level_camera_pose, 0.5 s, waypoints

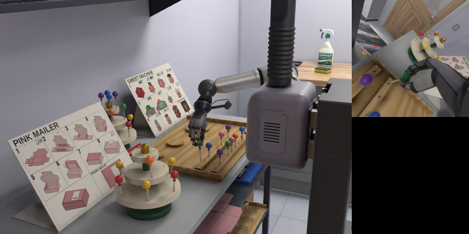R 67 551 1326, 0 100 0, -50 0 -87, 18, tips 13 24 105, 20 56 105, 5 54 105, -8 34 53. Base. Camera 676, -1 32 95, 100 3 0
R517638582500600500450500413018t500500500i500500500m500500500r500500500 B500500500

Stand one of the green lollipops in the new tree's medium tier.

R503619577500600500417500444003t501517495i499493498m499490496r500500497
